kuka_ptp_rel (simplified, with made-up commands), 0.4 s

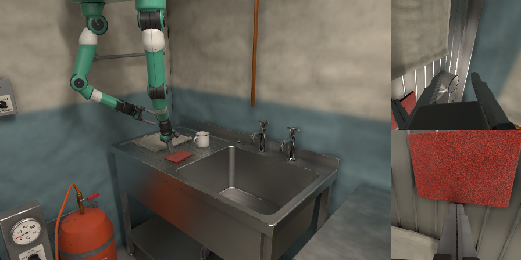R joints -39 0 50 -10 -35 -37, 216 -59 910, 27 8 -96, -96 14 -25, 0. L joints -27 -31 90 82 7 30, 254 100 1081, 82 -29 -48, 54 15 83, 50. Torso joints 628. Base. Camera -883 -1112 1552, 74 59 -32, 61 -79 -3

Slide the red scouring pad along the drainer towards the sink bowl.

R: PTP_REL {A1 7.36, A2 -4.00, A3 4.86, A4 -0.37, A5 -2.75, A6 -7.08}
R: GRIP(5.0)
L: PTP_REL {A1 -13.01, A2 0.38, A3 0.44, A4 11.36, A5 12.15, A6 2.02}
